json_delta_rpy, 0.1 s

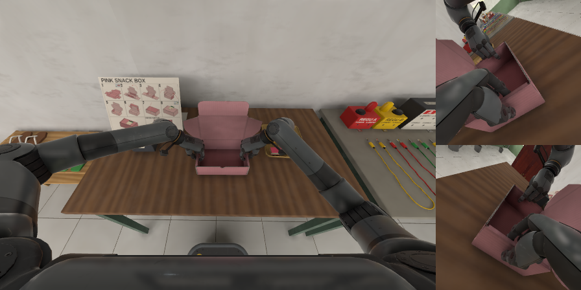R 518 -139 835, 2 1 -100, 4 100 1, 0, tips 17 40 123, 25 60 124, 6 45 61, -14 43 56. L 515 96 837, 0 -4 -100, -7 100 -4, 0, tips 15 -38 123, 24 -58 125, 6 -45 63, -14 -42 56. Base. Head 0 52. Camera 121 0 1426, 62 0 -78, 0 -100 0

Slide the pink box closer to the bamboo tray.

{"right": {"position": {"x": 0.1, "y": -0.3, "z": -1.2}}, "left": {"position": {"x": 0.0, "y": 1.0, "z": 5.0}, "thumb": {"thumb_x": -1.0, "thumb_y": 5.0, "thumb_z": 2.0}, "index": {"index_x": 1.0, "index_y": -9.0, "index_z": 4.0}}}
